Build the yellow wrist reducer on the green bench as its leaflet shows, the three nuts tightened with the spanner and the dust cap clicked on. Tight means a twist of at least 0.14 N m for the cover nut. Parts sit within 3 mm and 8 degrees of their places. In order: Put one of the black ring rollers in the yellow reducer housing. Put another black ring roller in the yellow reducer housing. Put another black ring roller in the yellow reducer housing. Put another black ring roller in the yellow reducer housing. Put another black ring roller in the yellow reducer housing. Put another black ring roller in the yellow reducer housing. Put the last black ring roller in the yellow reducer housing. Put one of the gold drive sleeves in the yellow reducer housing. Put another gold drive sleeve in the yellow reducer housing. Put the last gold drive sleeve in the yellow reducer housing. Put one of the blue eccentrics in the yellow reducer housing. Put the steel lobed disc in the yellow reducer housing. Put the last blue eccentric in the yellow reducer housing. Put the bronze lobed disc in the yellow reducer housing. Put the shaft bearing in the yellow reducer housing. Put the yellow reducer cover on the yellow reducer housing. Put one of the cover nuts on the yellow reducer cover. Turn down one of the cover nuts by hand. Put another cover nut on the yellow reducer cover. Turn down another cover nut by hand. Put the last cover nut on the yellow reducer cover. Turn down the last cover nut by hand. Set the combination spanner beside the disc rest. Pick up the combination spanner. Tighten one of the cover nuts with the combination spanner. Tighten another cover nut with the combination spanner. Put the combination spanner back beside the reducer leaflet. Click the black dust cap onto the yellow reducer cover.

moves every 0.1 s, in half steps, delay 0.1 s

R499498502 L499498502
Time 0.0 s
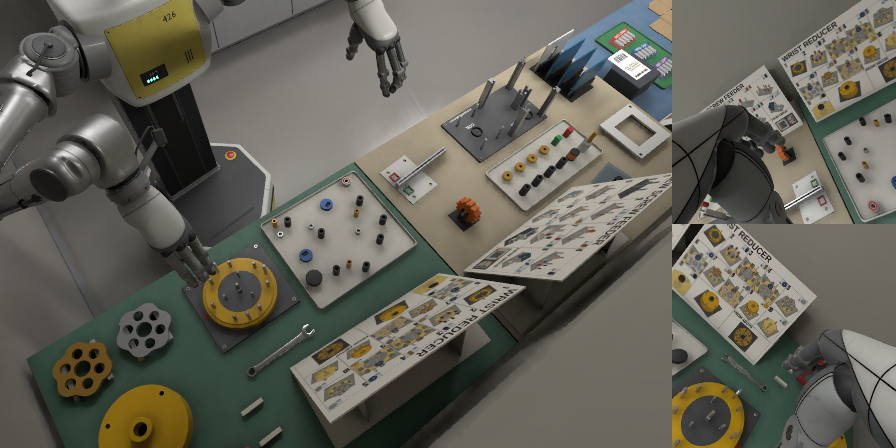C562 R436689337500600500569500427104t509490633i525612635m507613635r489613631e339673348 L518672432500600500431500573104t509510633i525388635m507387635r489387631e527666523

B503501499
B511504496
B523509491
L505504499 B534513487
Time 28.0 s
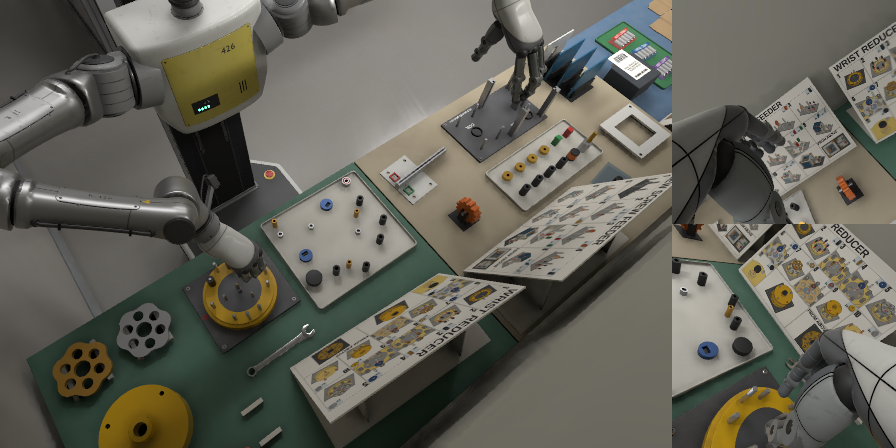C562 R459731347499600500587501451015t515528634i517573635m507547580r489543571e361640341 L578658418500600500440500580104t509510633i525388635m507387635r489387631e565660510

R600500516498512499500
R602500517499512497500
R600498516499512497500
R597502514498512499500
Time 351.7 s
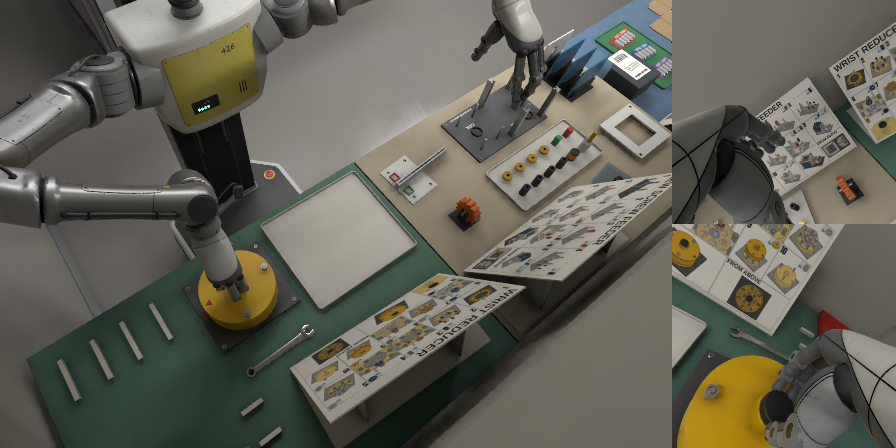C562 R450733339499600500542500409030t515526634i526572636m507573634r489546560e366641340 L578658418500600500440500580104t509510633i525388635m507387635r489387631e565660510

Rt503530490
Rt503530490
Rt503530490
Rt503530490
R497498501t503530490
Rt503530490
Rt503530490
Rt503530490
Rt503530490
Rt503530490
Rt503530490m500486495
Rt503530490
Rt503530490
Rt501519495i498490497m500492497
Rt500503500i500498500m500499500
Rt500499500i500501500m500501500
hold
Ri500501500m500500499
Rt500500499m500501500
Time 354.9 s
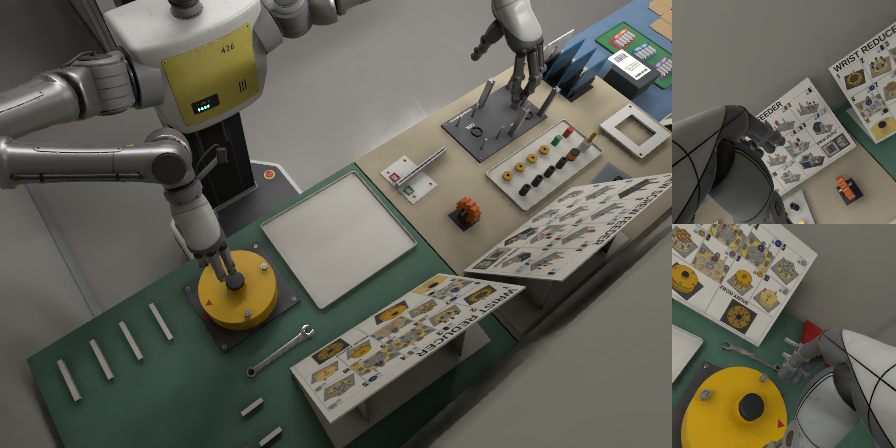C562 R444710347500600499542499409075t511505634i526597635m507597635r489543571e354633347 L578658418500600500440500580104t509510633i525388635m507387635r489387631e565660510

R473450537e471486520
R481468524e483492513
R491484511
hold
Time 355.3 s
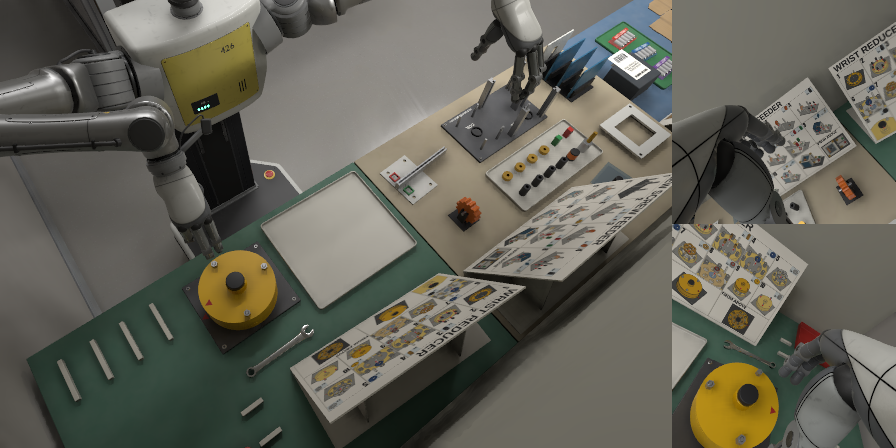C562 R439701353500600499542499409079t511503634i526598635m507599635r489543571e347630352 L578658418500600500440500580104t509510633i525388635m507387635r489387631e565660510

hold
hold
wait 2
R498500503
hold
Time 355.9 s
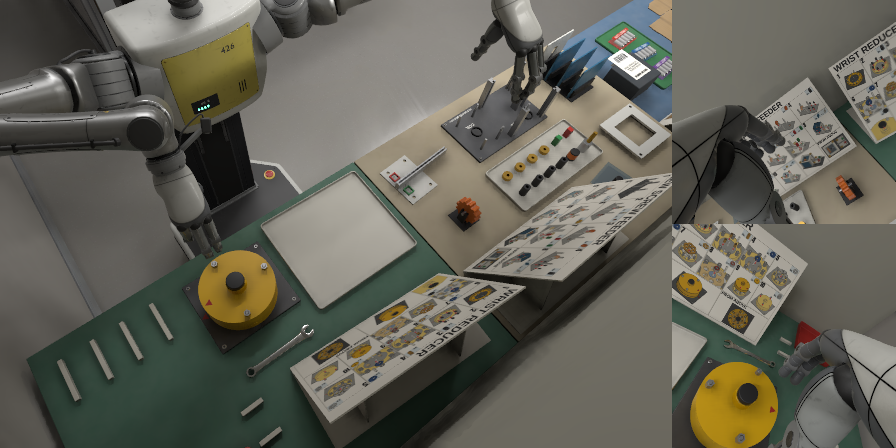C562 R439700353499600500542500409079t511503634i526598635m507599635r489543571e347629352 L578658418500600500440500580104t509510633i525388635m507387635r489387631e565660510

hold
hold
hold
hold
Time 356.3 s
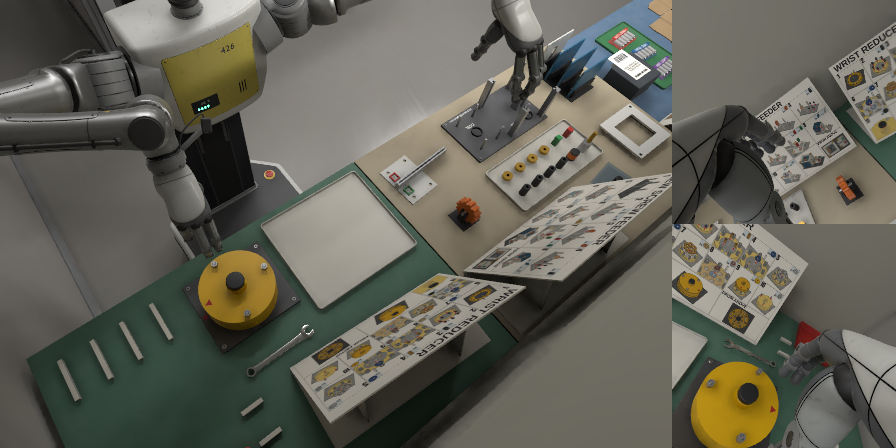C562 R439701354499600500542500409079t511503634i526598635m507599635r489543571e347629352 L578658418500600500440500580104t509510633i525388635m507387635r489387631e565660510

hold
hold
hold
hold
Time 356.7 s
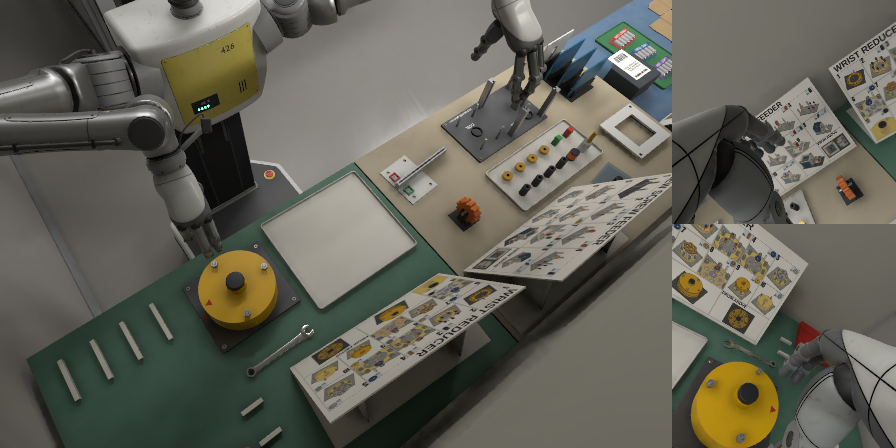C562 R439701354499600500542500409079t511503634i526598635m507599635r489543571e347629352 L578658418500600500440500580104t509510633i525388635m507387635r489387631e565660510

done
